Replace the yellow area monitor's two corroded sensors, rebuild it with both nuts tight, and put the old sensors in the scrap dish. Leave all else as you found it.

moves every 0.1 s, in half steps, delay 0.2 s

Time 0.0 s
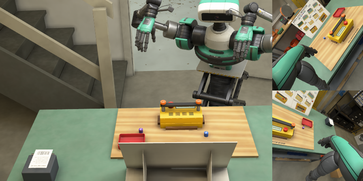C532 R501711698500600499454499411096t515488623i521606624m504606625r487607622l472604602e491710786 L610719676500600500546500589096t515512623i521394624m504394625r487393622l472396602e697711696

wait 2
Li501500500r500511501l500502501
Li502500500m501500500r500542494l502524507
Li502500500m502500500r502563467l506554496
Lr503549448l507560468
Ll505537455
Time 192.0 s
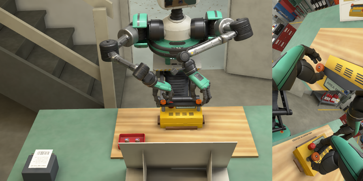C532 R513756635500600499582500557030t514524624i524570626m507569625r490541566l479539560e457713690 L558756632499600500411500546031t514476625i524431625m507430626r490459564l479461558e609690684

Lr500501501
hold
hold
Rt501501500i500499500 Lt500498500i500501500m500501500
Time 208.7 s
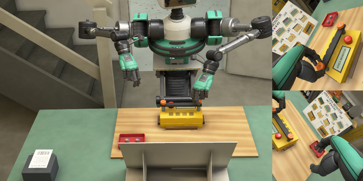C532 R480731642500600500537499407044t515517624i524576626m506576625r490540566l479539560e420699730 L557756632501600500562499579022t520473625i523435626m505438625r490457556l478459551e642694698

L500498500500496500500t498507499i500493499m500492500r500501502l500501502
L500498500500496500500t496512500i501490500m501489501r500502506l501502505
L500488500500496500500t496509500r500501505l500501504
L500468500t497504500m501495500
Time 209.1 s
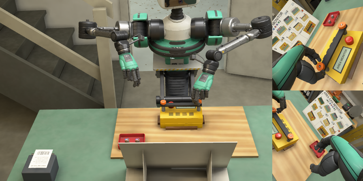C532 R480731642500600500537499407044t515517624i524576626m506576625r490540566l479539560e420699730 L557756632501600500560500580031t519477624i523430625m505431625r490458557l478459552e642694698

L504448501t499500500m501498500r500502503l500500502
L514436503500498500500r500501505e508478517
L534434506500496500500r500501503e521482527
L561440508500492500500r500500502l500500502e535490539
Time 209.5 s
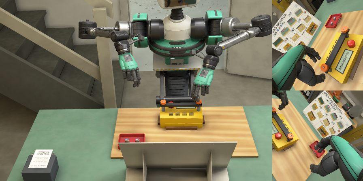C532 R480731642500600500537499407044t515517624i524576626m506576625r490540566l479539560e420699730 L558746632501600500558500581044t515483624i524424626m506424625r490460564l478460557e643691700

L583450511501490501500r500500501
L597462511501488501500
L593472510501488499500l501500501
L581478508501490499500
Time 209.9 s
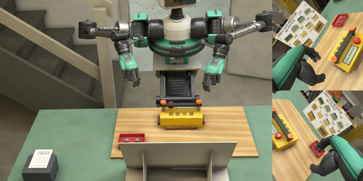C532 R480731642500600500537499407044t515517624i524576626m506576625r490540566l479539560e420699730 L574735634500600500552500585044t515483624i524424626m506424625r490460566l478460558e652692710

L562484506501492499500
L541488505
L523492503500498500500
hold
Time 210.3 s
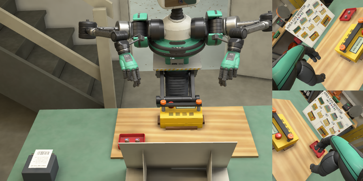C532 R480731642500600500537499407044t515517624i524576626m506576625r490540566l479539560e420699730 L588731636500600500547500588044t515483624i524424626m506424625r490460566l479460559e658695717

L501500501
hold
hold
hold
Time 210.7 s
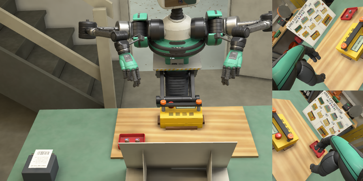C532 R480731642500600500537499407044t515517624i524576626m506576625r490540566l479539560e420699730 L589731636500600500547500589044t515483624i524424626m506424625r490460566l479460559e659696718

hold
hold
hold
hold
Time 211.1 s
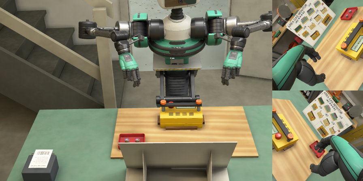C532 R480731642500600500537499407044t515517624i524576626m506576625r490540566l479539560e420699730 L589731636500600500546500589044t515483624i524424626m506424625r490460566l479460559e659696718

hold
hold
hold
hold
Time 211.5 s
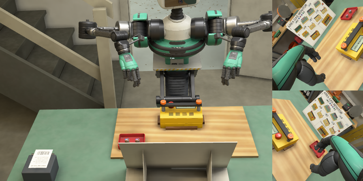C532 R480731642500600500537499407044t515517624i524576626m506576625r490540566l479539560e420699730 L589731636500600500546500589044t515483624i524424626m506424625r490460566l479460559e659696718

done
